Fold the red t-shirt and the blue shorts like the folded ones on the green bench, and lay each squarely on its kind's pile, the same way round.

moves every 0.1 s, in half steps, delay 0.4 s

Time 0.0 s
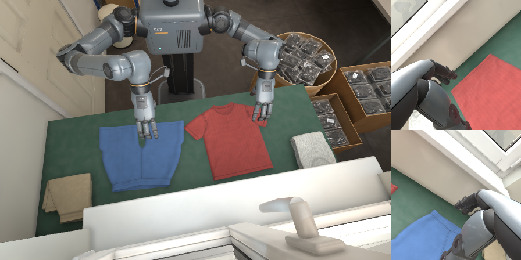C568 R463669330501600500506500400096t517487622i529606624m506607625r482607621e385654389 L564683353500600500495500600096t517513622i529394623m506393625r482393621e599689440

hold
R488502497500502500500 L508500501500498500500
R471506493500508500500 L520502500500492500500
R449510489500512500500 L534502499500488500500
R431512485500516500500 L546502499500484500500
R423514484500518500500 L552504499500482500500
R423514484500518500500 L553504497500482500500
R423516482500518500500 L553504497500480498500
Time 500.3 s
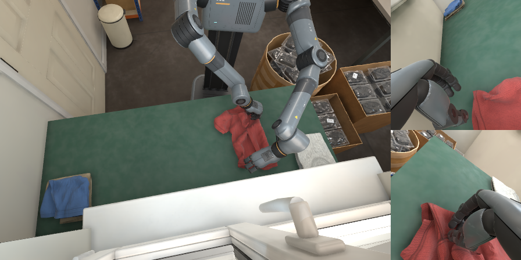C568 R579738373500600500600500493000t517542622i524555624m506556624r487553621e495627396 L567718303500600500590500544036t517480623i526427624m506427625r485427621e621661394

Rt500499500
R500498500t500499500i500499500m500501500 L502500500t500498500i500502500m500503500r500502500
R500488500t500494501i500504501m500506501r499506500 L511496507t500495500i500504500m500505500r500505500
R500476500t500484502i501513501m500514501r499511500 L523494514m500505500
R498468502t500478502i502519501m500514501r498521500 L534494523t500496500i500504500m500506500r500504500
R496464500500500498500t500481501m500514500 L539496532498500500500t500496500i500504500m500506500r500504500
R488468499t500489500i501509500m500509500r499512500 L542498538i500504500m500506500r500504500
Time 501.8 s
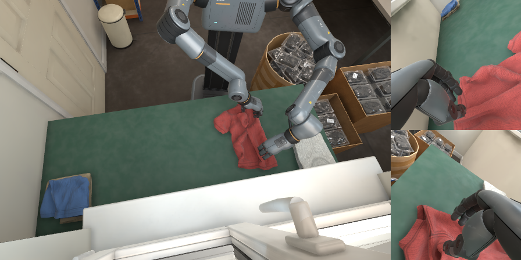C568 R572725371500600500600500494040t517518623i526575625m506575624r485575621e480624398 L584717319500600499590500544013t517469623i525438624m506442624r486438621e647662409

R463500488500498500500 L497502554502502500500t500498500i500502500m500501500
R461502488e471508509 L497504554t501494498i500503499m500501499
R461502488 L496504556500502500500t501488496i499506498m500503499
R461502488 L498504558t500501500i500499500m500499500e529480533
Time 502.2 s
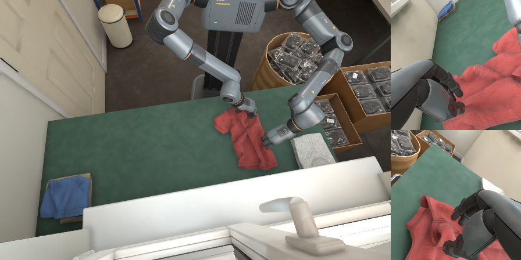C568 R563724368500600500600500495040t517518623i526575625m506575624r485575621e470627400 L586717331500600499590500544008t517466623i525440624m506443625r486442621e655661416

R461502490 L498504558500502500500t500497500i500502500m500501500
R461504490500498500500 L496506558t500497500i500502500
R465504488 L494506556502502500500t501490497i500506498m500503499
R467506491 L497508554t499506502i500498501m500497501
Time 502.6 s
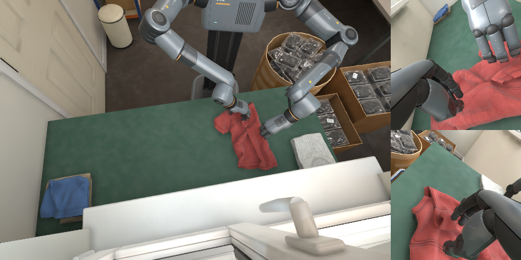C568 R555724365500600500600500496040t517518623i526575625m506575624r485575621e464629402 L585718343500600499591500542000t518457621i524445623m506446624r487443621e661659424

R473508491 L497510552500504500500m500497501
R475514493 L493514548500504500500t500507502
R478520496 L487520545
R478528496 L484528543500504500500
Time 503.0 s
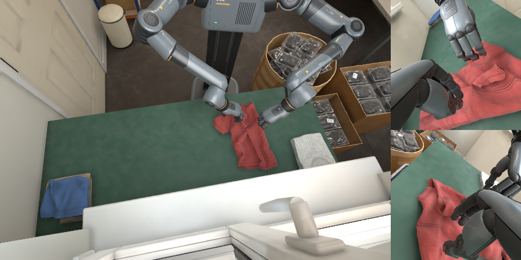C568 R546725363500600500600500496040t517518623i526575625m506575624r485575621e458632404 L585719356500600500591500541000t517456621i524445623m506446624r487443621e666655431

R482532494e500518498 L482532538
R488530497e502514498 L483528528502502500500
R492522497e502510498 L488520521502502500500
Re500506500 L493512511500502500500
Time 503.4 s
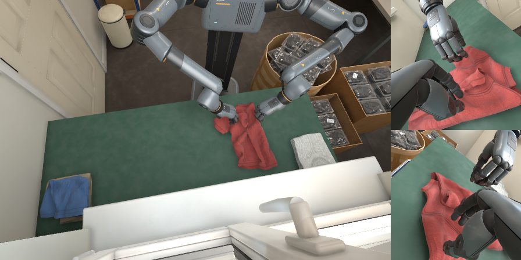C568 R541728361500600500600500496040t517518623i526575625m506575624r485575621e455636406 L583723366500600500592500540004t517463624i524443625m506443625r487443621e668655435

hold
hold
hold
R500504500 L496504500502500496500
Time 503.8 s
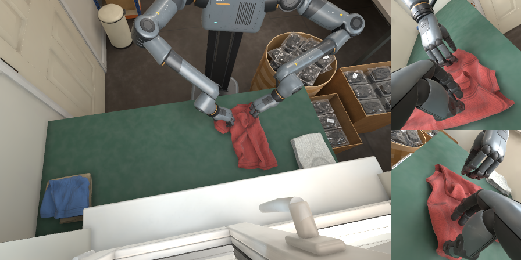C568 R538734360500600500600500496040t517518623i526575625m506575624r485575621e456638405 L580728372500600500593500538004t517463624i524443625m506443625r487443621e668658436

R502508500 L490510497503500492500
R502510500 L486514495503500490500
R502510500 L484518496505500490500
R502510500 L488514497505500490500
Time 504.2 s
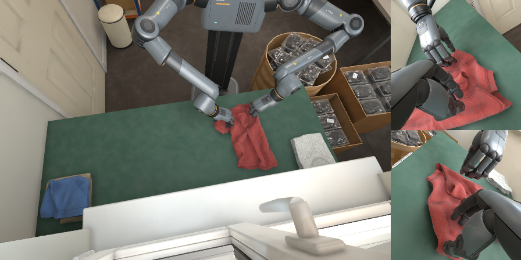C568 R538734360500600500600500496040t517518623i526575625m506575624r485575621e456639405 L579729372501600501593499537004t517463624i524443625m506443625r487443621e667658436

R502508500 L490510497503500492500
hold
hold
hold
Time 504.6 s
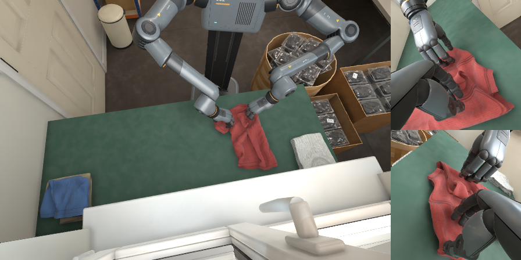C568 R539737360500600500600500496040t517518623i526575625m506575624r485575621e456640405 L576732371508600504592491537004t517463624i524443625m506443625r487443621e664663431

R500504502
R500510500
R500514500
R500514500
hold
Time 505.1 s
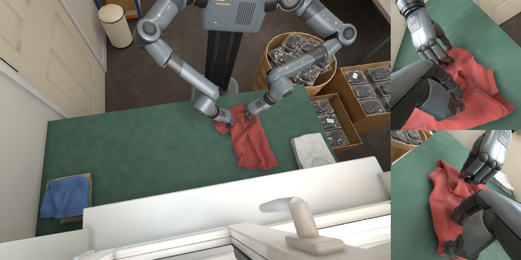C568 R539737360500600500600500496040t517518623i526575625m506575624r485575621e457641405 L576733371510599504592489537004t517463624i524443625m506443625r487443621e663664430

R498510500
R498508500t500502500
hold
Ri500501500m500501501
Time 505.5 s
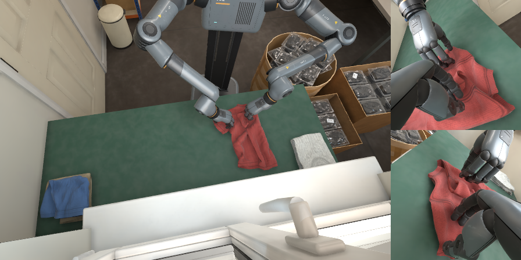C568 R539738361500600500600500496041t517517623i526574625m506575624r485575621e457642405 L576732371510599504592489537004t517463624i524443625m506443625r487443621e663664430

Rt499502500
R500506500
hold
R500506500500498500500
hold
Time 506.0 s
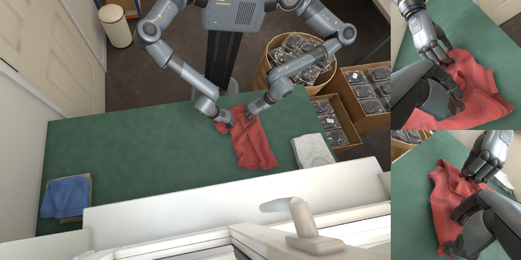C568 R539738360500600500600500496041t517518623i526575624m506575625r485575621e457641405 L576733371510599504592489537004t517463624i524443625m506443625r487443621e663664430

hold
Rt500506500i500495500m500494500r501494500
R500508500t500511500i499490500m500489500r501488500
Rt500509500i499491500m500492500r501492500
Rt501516497i499493499m500496499
Rt503532490i499486496m500493497r500497500
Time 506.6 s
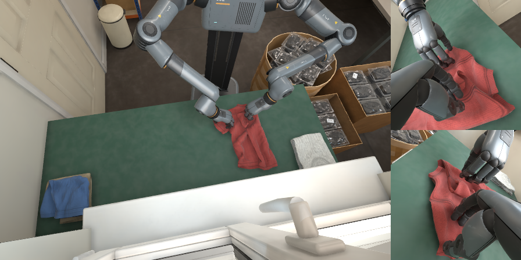C568 R539738360500600500600500497040t517518624i526574625m506574625r485574621e457641405 L576733371510599504592489537004t517463624i524443625m506443625r487443621e663664430

Rt504541484i499482493m500490496
R502506500i499485494r500497500
Rt502517492i499488496m500493498r500496500
R498504502t502512495i499489497m500496500
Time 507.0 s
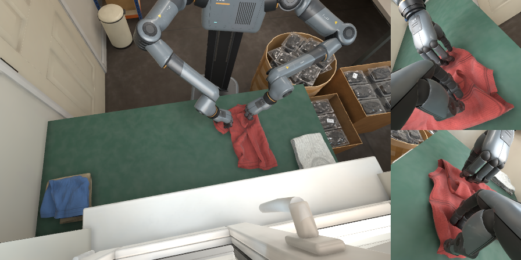C568 R539738360500600500600500497017t517530622i525563624m506566624r486565621e457641405 L576733371510599504592489537004t517463624i524443625m506443625r487443621e663664430

Rt502509497i499490497r500496500
R500506500t502506499i499492498m500497500r500496499
R500508500t501501501i500495499m500498500
Rt501497502i500497500m500500501r500497500
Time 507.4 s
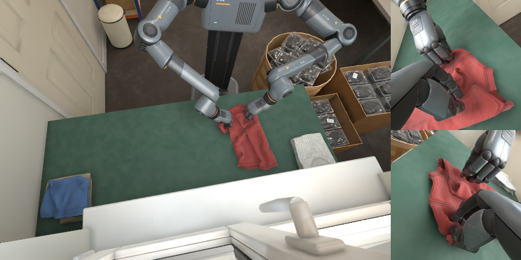C568 R539739360500600500600500497000t517546618i525559622m506558622r486561622e457642405 L576733371510599504592489537004t517463624i524443625m506443625r487443621e663664430

Rt501496502i500499500
Rt500495502i500500501r500498500
Rt500495502i500501501
Rt500495502i500502501m500502501
Rr500499500
Rt500495501i500503501
Rt501503500i500499500m500500501
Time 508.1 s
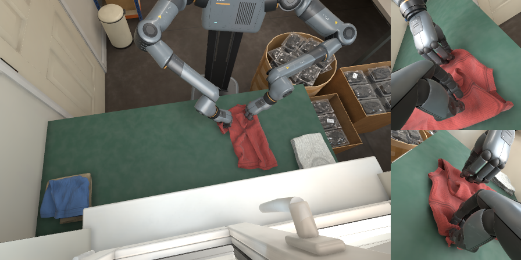C568 R540739360500600500600499497001t517540621i524556623m506557623r487555621e457642405 L576733371510599504592489537004t517463624i524443625m506443625r487443621e663664430

Rt502515494i499492497m500496499
R496506500t504526487i499485494m500493497
Rt504527486i499483493m500492497r500499500
Rt504526486
Rm500492497r500498500
Rt505526486i499482492r500498500
hold
